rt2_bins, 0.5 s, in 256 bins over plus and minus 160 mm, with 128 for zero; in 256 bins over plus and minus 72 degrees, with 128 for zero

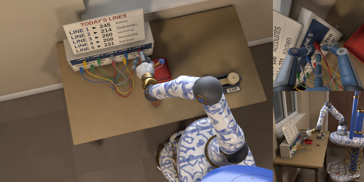R 581 257 128, 87 0 -50, -50 0 -87, 24, tips 0 -20 147, 18 10 146, -17 10 147. Base. Camera 76 387 1510, 24 -5 -97, -23 -97 -1

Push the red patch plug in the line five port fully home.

0 128 129 127 128 128 128 230 128 132 128 125 127 128 131 125 128 128 128 128
